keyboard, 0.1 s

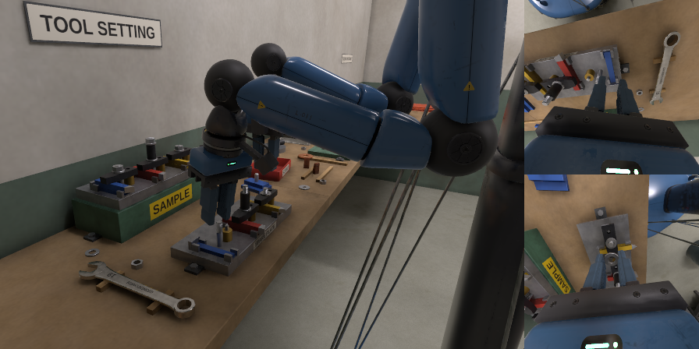R 14 238 756, 0 100 0, 90 0 -45, 25. L -74 265 546, -13 99 12, -74 -1 -68, 23. Base. Camera 375, 1 33 94, 100 -3 0

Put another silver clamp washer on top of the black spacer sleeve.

R> a10 r2 s19 x6 L> a6 f1 s1 k1 e9
